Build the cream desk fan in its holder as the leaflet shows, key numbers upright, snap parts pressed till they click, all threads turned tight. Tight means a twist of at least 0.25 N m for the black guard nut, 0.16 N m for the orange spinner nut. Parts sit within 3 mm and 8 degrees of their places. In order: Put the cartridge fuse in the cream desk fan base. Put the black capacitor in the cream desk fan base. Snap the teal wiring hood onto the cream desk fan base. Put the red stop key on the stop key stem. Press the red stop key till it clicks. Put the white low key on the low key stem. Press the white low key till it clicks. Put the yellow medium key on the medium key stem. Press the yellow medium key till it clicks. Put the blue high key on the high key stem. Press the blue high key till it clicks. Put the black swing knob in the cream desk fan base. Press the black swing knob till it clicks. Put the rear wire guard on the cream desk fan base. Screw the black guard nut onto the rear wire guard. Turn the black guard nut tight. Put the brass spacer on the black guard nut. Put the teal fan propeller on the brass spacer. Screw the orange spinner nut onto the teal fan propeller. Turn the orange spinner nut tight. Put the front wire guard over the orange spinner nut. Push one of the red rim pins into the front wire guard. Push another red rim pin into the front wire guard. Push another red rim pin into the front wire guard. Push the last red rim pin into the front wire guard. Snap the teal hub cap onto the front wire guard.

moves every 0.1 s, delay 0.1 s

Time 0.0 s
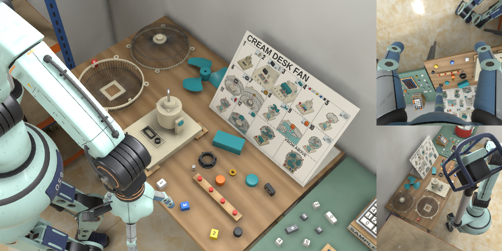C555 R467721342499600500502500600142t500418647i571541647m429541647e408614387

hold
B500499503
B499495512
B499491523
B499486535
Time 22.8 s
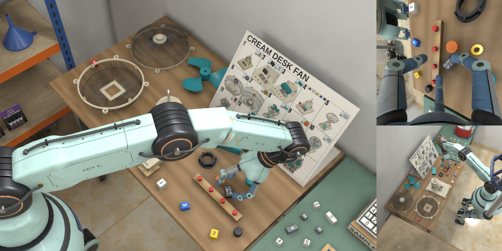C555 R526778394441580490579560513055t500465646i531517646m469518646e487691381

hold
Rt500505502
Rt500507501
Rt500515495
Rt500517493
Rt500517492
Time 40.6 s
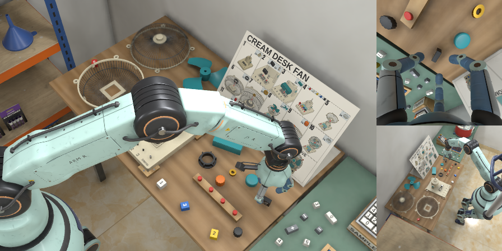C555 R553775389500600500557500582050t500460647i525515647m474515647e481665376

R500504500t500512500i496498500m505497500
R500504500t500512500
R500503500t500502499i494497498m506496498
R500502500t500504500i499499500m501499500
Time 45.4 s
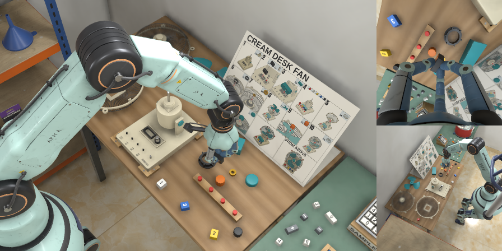C555 R516762411501600500564500577008t500482647i506507644m494507644e460640387

R457488528501503501500
R456488528500503501500
R457488528500503501500
R457489529500503501500
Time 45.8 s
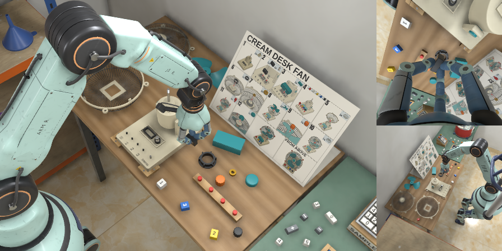C555 R497757424500600500567500574008t500482647i506507644m494507644e448632391

R456491528500503501500
R456495528
R456500528501502501500
R460511526501503501500
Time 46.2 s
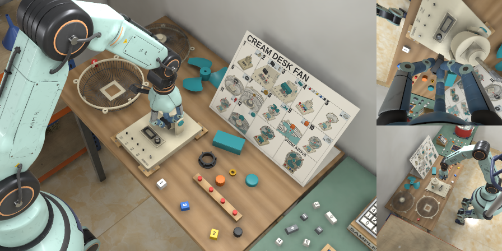C555 R477754436500600500570500572008t500482647i506507644m494507644e437627394

R467526522500503501500
R477537516500503501500
R488541508
R497534501501502500500
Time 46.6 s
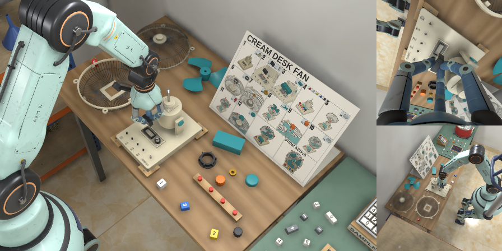C555 R464766444500600500573500568008t500482647i506507644m494507644e435631403

R500522500
R500511500
R499506500
R500503500
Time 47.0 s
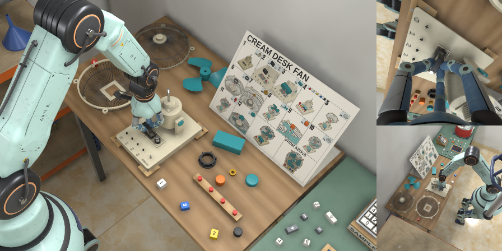C555 R464775444500600500574500567008t500482647i506507644m494507644e439637408

hold
hold
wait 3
R500500499503500500500
R501502499508499501500
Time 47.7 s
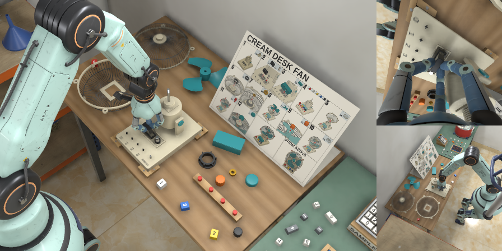C555 R464775444500600501574500567008t500482647i506507644m494507644e439637408

R503503499510499501500
R503503499507500500500
R502503499504500500500
R501502499502500500500
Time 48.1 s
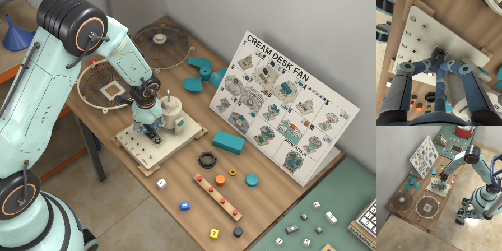C555 R465776444499599512573493567008t500482647i506507644m494507644e441637406

R500502500
R500503500
R500504500
R500503500
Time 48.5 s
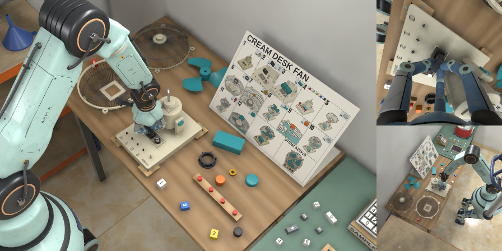C555 R465778444499599514573491567008t500482647i506507644m494507644e442637406

R500502500
hold
R500501500
hold
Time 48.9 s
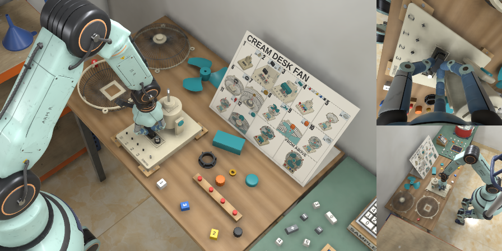C555 R465778444499599514573491567008t500482647i506507644m494507644e442638406

hold
hold
R500501498
hold
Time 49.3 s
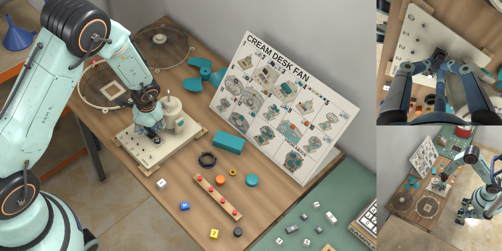C555 R465778444499599514573491567008t500482647i506507644m494507644e442638406

R500501497i487489491
hold
R500502499
R500503501499500500500
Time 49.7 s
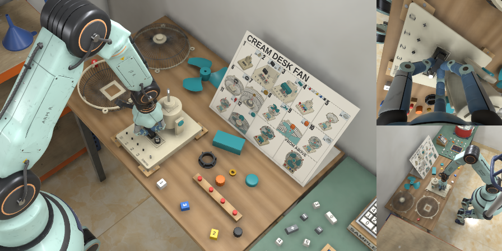C555 R465779444499599514573491567008t500482647i506507644m494507644e442638406

R500503502496500500500
R500503502494500500500t500516492
R500504502494500500500i488489491
R500503502494500500500
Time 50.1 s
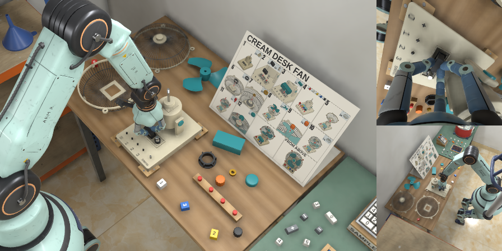C555 R465780444499600509574495568008t500482647i505507644m494507644e442639408

R499503502494500500500m513489491
R500503502496500499500
R500502501498500499500
hold
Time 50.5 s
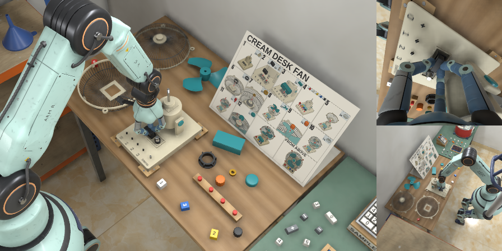C555 R465781445500600501574500568008t500483646i506507644m494507644e442641411

hold
R500501500t500512494i491492493m510491493
R500500500t500504498i497497498m503497498
Rt500499500i501500500m499501500
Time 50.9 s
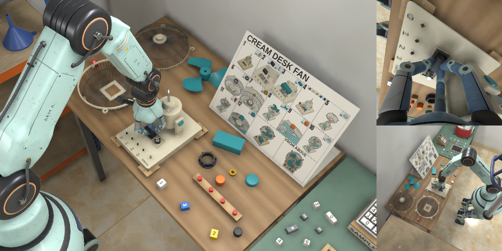C555 R465781445500600500574500568008t500483646i506507644m494507644e441641411

R500498500t500497500i503502500m497502500
R500488500t500496500i504502500m496502500
R500476500500499500500t500484499i520509501m483508501
R501464499500497500500t500473500i530514502m472513502
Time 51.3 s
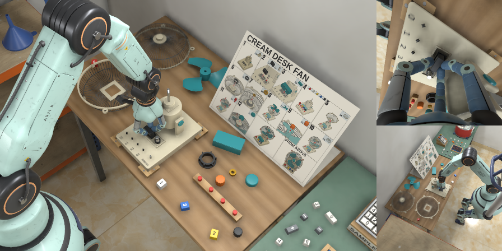C555 R465779445500600500574500568015t500479647i508509644m491509644e441640410

R504455496500497501500t500479500i527512502m474512502
R510453491500496501500m483508501
R516453485499496500500t500498500m492504500
R523459479499496500500
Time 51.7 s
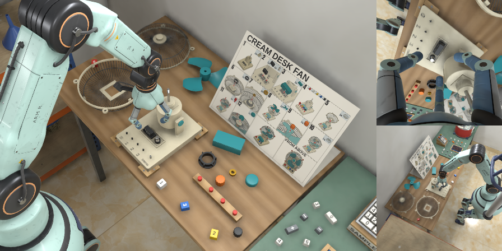C555 R467760443500600501570500571071t500454647i537522647m464522647e435629400

R529465475500496500500
R534471471500496500500m499500500
R535476471499496500500
R539476476499496500500
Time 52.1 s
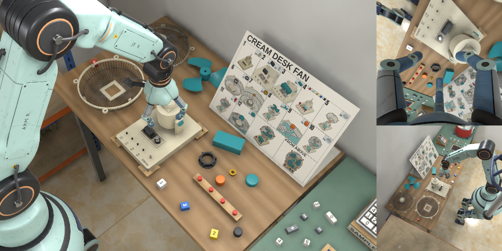C555 R479744432499600501566499575075t500454647i539523647m461523647e433622388

R543475482499496499500
R545475491499496499500
R545476500499496500500
R545476510499496500500
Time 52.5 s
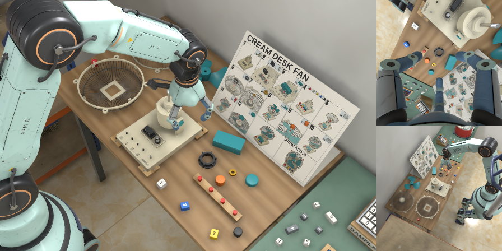C555 R497733424499600501561500579075t500454647i539523647m461523647e437622384

R544478519500496499500
R544486525500495499500
R542498527500496499500
R535518524500496500500
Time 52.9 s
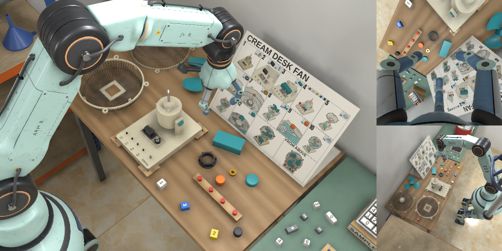C555 R517724431499600500555500583075t500454647i539523647m461523647e448631389

R527536519500496500500
R516547511501496499500
R508551506501496498500
R503554503500496499500
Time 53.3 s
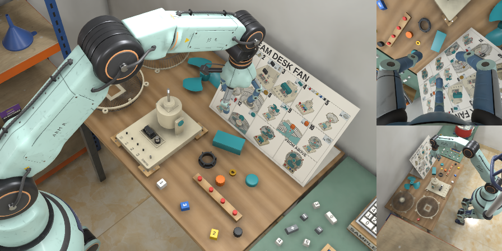C555 R529737439499600500550501587075t500454647i539523647m461523647e459646396

R500555501500496499500
R500554500501496499500
R500552500501496499500
R499548500500496500500
